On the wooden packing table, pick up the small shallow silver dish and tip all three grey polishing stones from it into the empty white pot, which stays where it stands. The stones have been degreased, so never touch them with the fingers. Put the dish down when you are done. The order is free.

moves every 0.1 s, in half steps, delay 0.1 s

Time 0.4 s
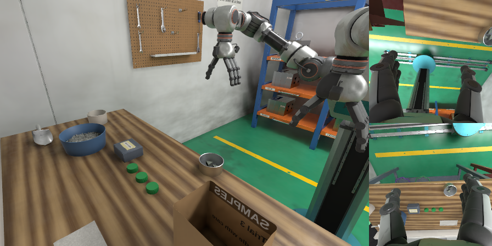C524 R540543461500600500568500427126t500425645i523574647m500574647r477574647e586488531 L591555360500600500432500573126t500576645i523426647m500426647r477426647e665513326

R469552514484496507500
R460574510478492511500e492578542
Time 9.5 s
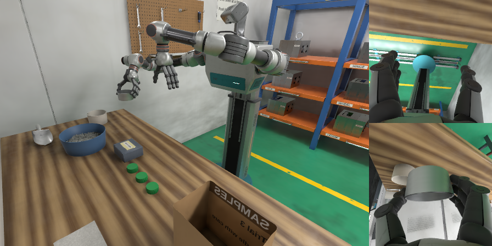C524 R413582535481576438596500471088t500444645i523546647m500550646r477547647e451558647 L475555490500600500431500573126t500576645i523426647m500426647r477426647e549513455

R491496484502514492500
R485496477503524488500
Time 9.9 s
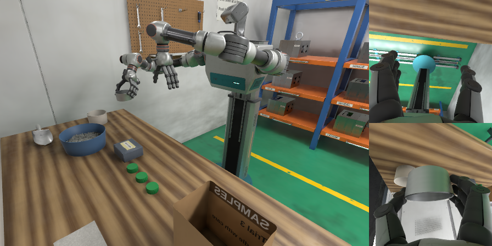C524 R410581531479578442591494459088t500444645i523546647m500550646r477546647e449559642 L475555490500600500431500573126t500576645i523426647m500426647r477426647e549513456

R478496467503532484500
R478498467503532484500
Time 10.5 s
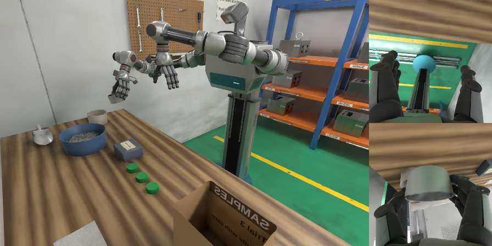C524 R403581521476585453568480429088t500444645i523546647m500550646r477546647e443561623 L475555490500600500431500573126t500576645i523426647m500426647r477426647e549513456

R478504467503530484500
R478504467503530484500
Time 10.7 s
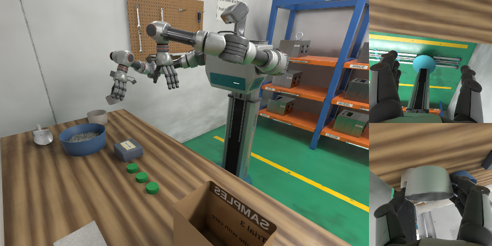C524 R401582517476587457557477421088t500444645i523546647m500550646r477546647e442561617 L475555490500600500431500573126t500576645i523426647m500426647r477426647e549513456

R479504469503532484500
R479506469503532486500
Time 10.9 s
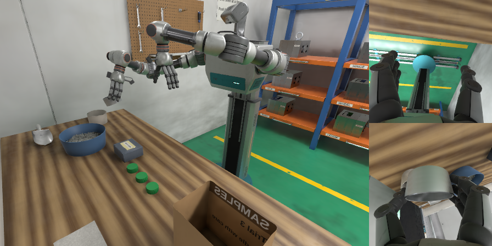C524 R398582513477590462543474414088t500444645i523546647m500550646r477546647e441559607 L475555490500600500431500573126t500576645i523426647m500426647r477426647e549513456

R478508467503532486500
R478508467503532484500
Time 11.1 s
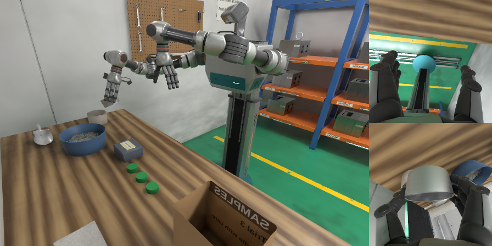C524 R395583509478591466531473409088t500444645i523546647m500549646r477546647e441558600 L475555490500600500431500573126t500576645i523426647m500426647r477426647e549513456

R481508471501530484500
R483504479497526480500
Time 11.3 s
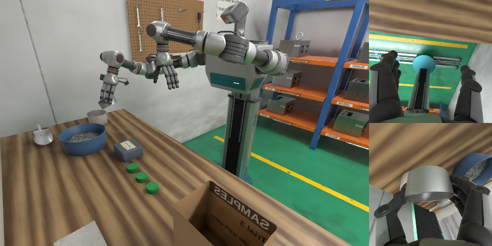C524 R393584506480593469518472406088t500444645i523546647m500549646r477546647e442557594 L475555490500600500431500573126t500576645i523426647m500426647r477426647e549513456

R483500489493522474500
R484500493489520473500
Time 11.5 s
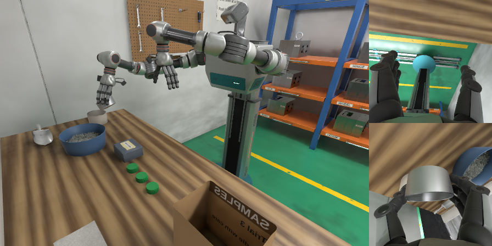C524 R392585505485594469510470405088t500444645i523546647m500549646r477546647e442556592 L475555490500600500431500573126t500576645i523426647m500426647r477426647e549513456

R484502495487520475500
R484502495485520477500
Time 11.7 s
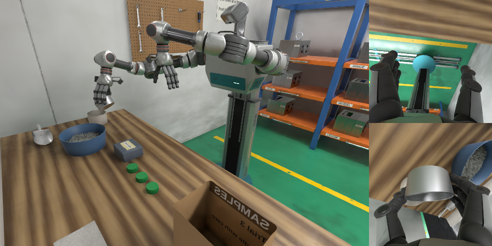C524 R390585504493593465499465406088t500444645i523546647m500549646r477546647e442555589 L475555490500600500431500573126t500576645i523426647m500426647r477426647e549513456

R484502497485520477500
R482502499483520475500
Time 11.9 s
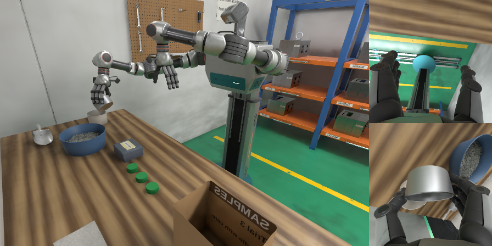C524 R388585503499591459486460410088t500444645i523546647m500549646r477546647e442554586 L475555490500600500431500573126t500576645i523426647m500426647r477426647e549513455

R482502499483520475500
R484504501483520477500
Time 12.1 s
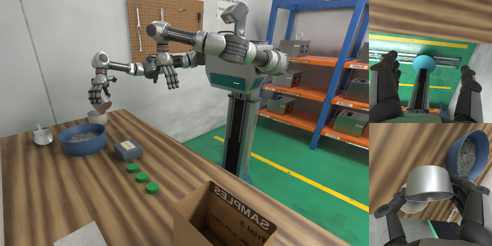C524 R387585503504589454478456413088t500444645i523546647m500549646r477546647e442554586 L475555490500600500431500573126t500576645i523426647m500426647r477426647e549513455

R484506503481520479500
R482506505479520479500
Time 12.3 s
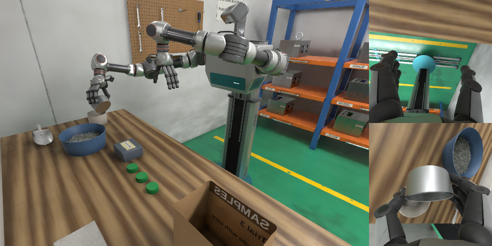C524 R385586503508585448467453418088t500444645i523546647m500549646r477546647e443554585 L475555490500600500431500573126t500576645i523426647m500426647r477426647e549513455

R482506505479520479500
R484506505479520479500
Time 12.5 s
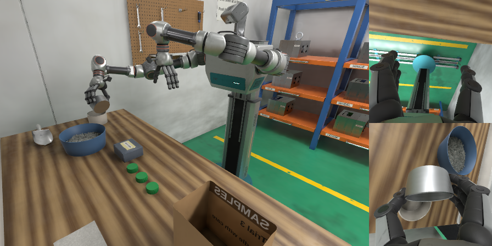C524 R383586503510580441457450425088t500444645i523546647m500549646r477546647e443555586 L475555490500600500431500573126t500576645i523426647m500426647r477426647e549513455

R486508505479520479500
R486510507477518481500
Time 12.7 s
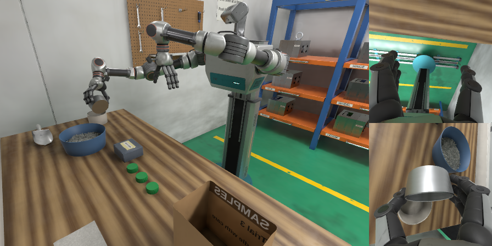C524 R381587504512573432445448434088t500444645i523546647m500549646r477546647e443558587 L475555490500600500431500573126t500576645i523426647m500426647r477426647e549513455

R488506507477518485500
R492506506483514489500
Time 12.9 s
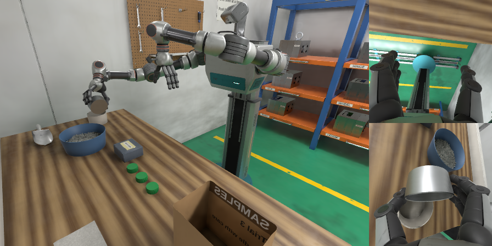C524 R380588504512566425438446443088t500444645i523546647m500549646r477546647e444562589 L475555490500600500431500573126t500576645i523426647m500426647r477426647e549513455

R494504504490508492500
hold
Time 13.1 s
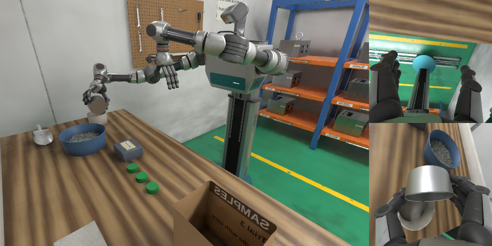C524 R379588505511563423435446447088t500444645i523546647m500549646r477546647e444563590 L475555490500600500431500573126t500576645i523426647m500426647r477426647e549513455

hold
R500500500500500500500
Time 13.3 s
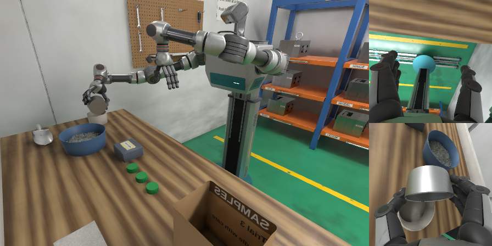C524 R379588505511562422434446448088t500444645i523546647m500549646r477546647e444564590 L475555490500600500431500573126t500576645i523426647m500426647r477426647e549513455

R500500500
hold
R498500500496504498500
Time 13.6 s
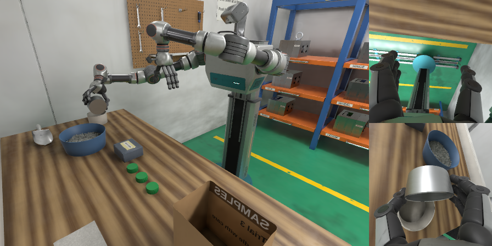C524 R379588505511562422434446448088t500444645i523546647m500549646r477546647e444564590 L475555490500600500431500573126t500576645i523426647m500426647r477426647e549513455

R496504502492508494500
R492506504488510491500
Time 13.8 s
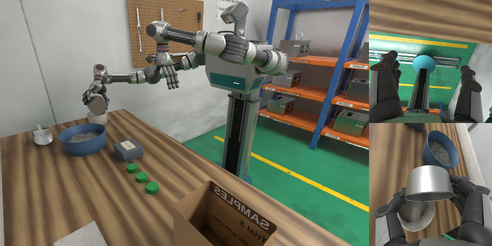C524 R378588505510560421433446450088t500444645i523546647m500549646r477546647e445566591 L475555490500600500431500573126t500576645i523426647m500426647r477426647e549513455

R490506506483512489500
R490506506479514489500
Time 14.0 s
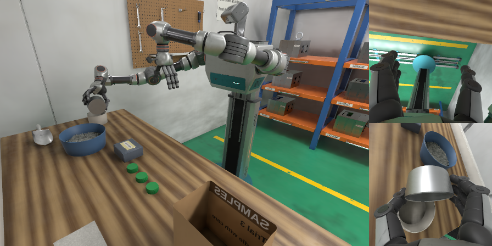C524 R378589505510557418430446454088t500444645i523546647m500549646r477546647e445566591 L475555490500600500431500573126t500576645i523426647m500426647r477426647e549513455

R492506506479514489500
R494504506480514491500
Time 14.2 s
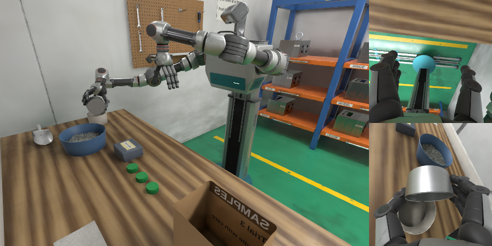C524 R377589506507550414425446462088t500444645i523546647m500549646r477546647e446570593 L475555490500600500431500573126t500576645i523426647m500426647r477426647e549513455

R494504508480516491500
R494502508480516491500
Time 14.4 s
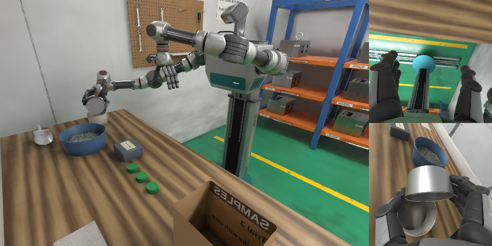C524 R376590506505544410421446470088t500444645i523546647m500549646r477546647e448574594 L475555490500600500431500573126t500576645i523426647m500426647r477426647e549513455

R494502508480514491500
R496502508480514493500
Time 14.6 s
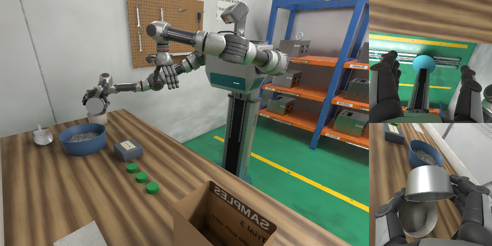C524 R375590507499535406417447481088t500444645i523546647m500549646r477546647e451580597 L475555490500600500431500573126t500576645i523426647m500426647r477426647e549513455

R496502510480514493500
R496502510478514493500
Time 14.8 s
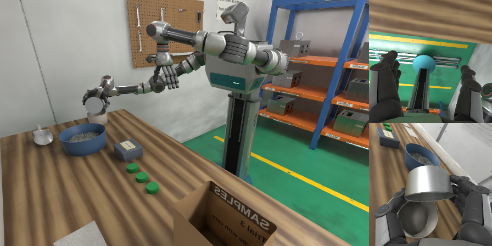C524 R374590508495528404415448489088t500444645i523546647m500549646r477546647e453585598 L475555490500600500431500573126t500576645i523426647m500426647r477426647e549513455

R496502508478514495500
R498504508480514495500e532542494
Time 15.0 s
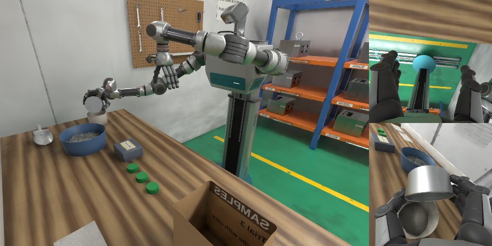C524 R374590509492522403414450496088t500444645i523546647m500549646r477546647e455587598 L475555490500600500431500573126t500576645i523426647m500426647r477426647e549513455

R498502508480514495500
R500504506486510497500
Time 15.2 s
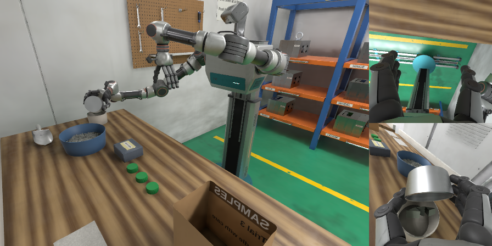C524 R374590510487514402413451504088t500444645i523546647m500549646r477546647e458591598 L475555490500600500431500573126t500576645i523426647m500426647r477426647e549513455

R500502504492506498500
R500500502494504500500
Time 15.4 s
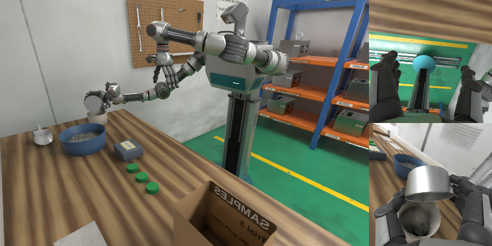C524 R373591511483508402412453511088t500444645i523546647m500549646r477546647e461595597 L475555490500600500431500573126t500576645i523426647m500426647r477426647e549513455

hold
R500500500500500500500
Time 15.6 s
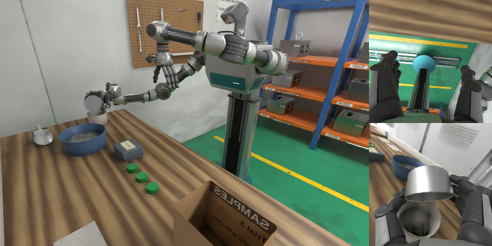C524 R373590511482507402413453513088t500444645i523546647m500549646r477546647e461595597 L475555490500600500431500573126t500576645i523426647m500426647r477426647e549513456

hold
hold
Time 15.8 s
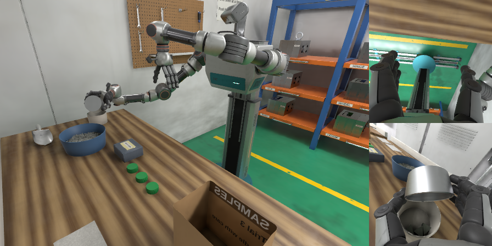C524 R373591511482507402413453513088t500444645i523546647m500549646r477546647e462596597 L475555490500600500431500573126t500576645i523426647m500426647r477426647e549513456

R500494498504496506500
R502488498509494514500
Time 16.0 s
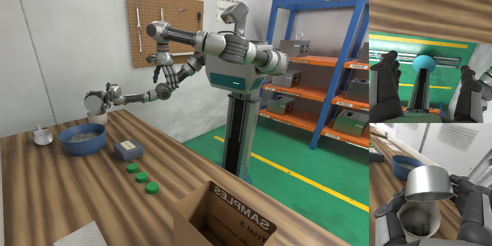C524 R373591511482507402413453513088t500444645i523546647m500549646r477546647e461595597 L475555490500600500431500573126t500576645i523426647m500426647r477426647e549513456

R506482500515490521500
R510476500519486525500
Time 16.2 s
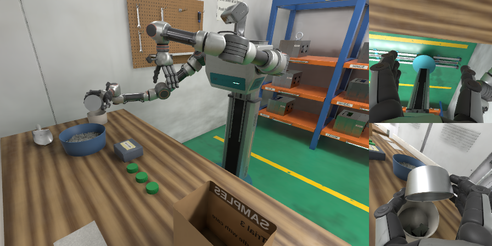C524 R374589511484510402416447508088t500444645i523546647m500549646r477546647e459593598 L475555490500600500431500573126t500576645i523426647m500426647r477426647e549513456

R516474499519486527500
R522478497519486529500
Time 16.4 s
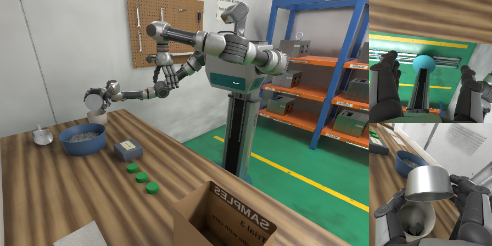C524 R375586511488516402421439499088t500444645i523546647m500549646r477546647e457591600 L475555490500600500431500573126t500576645i523426647m500426647r477426647e549513456

R526480497521486529500
R528480497521484529500
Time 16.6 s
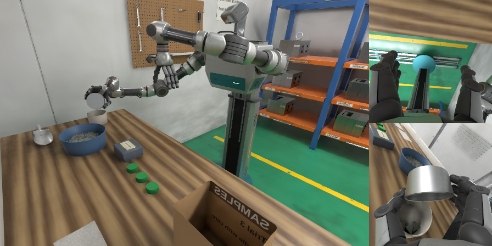C524 R377585511490521403427432493088t500444645i523546647m500549646r477546647e457590601 L475555490500600500431500573126t500576645i523426647m500426647r477426647e549513456

R532482496519484529500
R534486494519486529500
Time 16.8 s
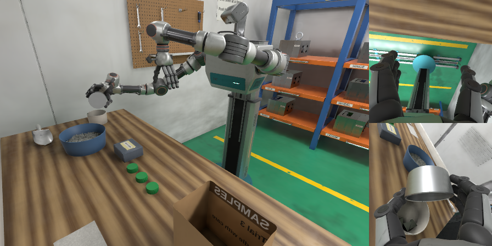C524 R381582510493529405438424481088t500444645i523546647m500549646r477546647e455587605 L475555490500600500431500573126t500576645i523426647m500426647r477426647e549513456

R536488494519486529500
R538490494519484527500
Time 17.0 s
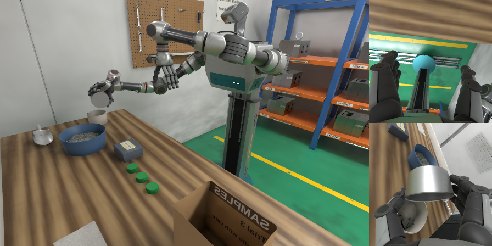C524 R384582510494534406445420474088t500444645i523546647m500549646r477546647e454587606 L475555490500600500431500573126t500576645i523426647m500426647r477426647e549513456

R540492496519484527500
R542494494519486529500e495492512
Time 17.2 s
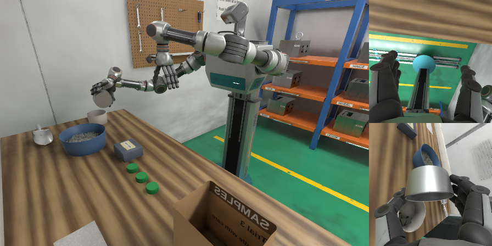C524 R389581509496542410458417463088t500444645i523546647m500549646r477546647e453585609 L475555490500600500431500573126t500576645i523426647m500426647r477426647e549513456

R540496494519486529500
R540498494521484527500
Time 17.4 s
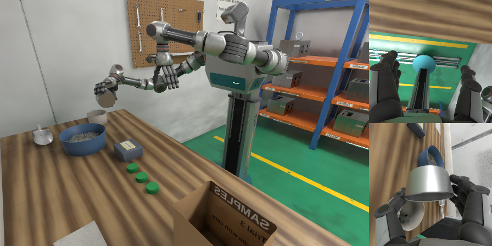C524 R394580508495548413470416455088t500444645i523546647m500549646r477546647e453585611 L475555490500600500431500573126t500576645i523426647m500426647r477426647e549513456

R540500494521484527500
R538502494519486529500
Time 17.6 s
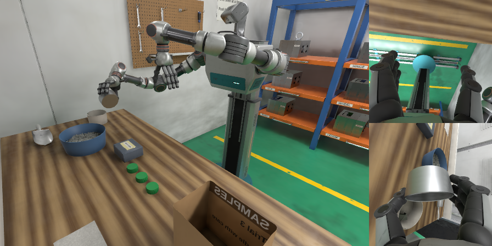C524 R397580508495553416478417449088t500444645i523546647m500549646r477546647e452584612 L475555490500600500431500573126t500576645i523426647m500426647r477426647e549513456

R538506496519486529500
R536508496519486527500
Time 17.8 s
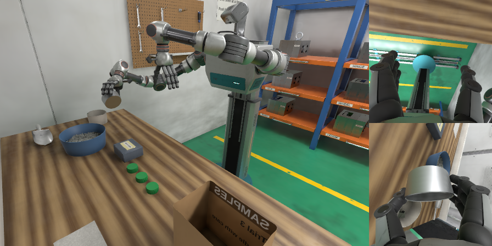C524 R402581507492560421494420440088t500444645i523546647m500549646r477546647e451582614 L475555490500600500431500573126t500576645i523426647m500426647r477426647e549513456

R534510494521484527500
R530512495521484529500
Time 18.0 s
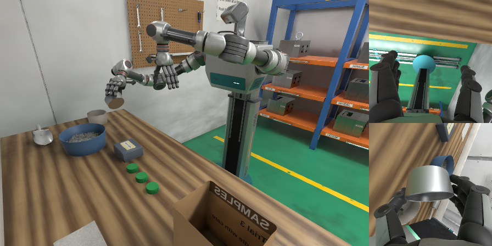C524 R406582507489565425505425434088t500444645i523546647m500549646r477546647e450580614 L475555490500600500431500573126t500576645i523426647m500426647r477426647e549513456

R528514495519486529500
R526516495519486527500
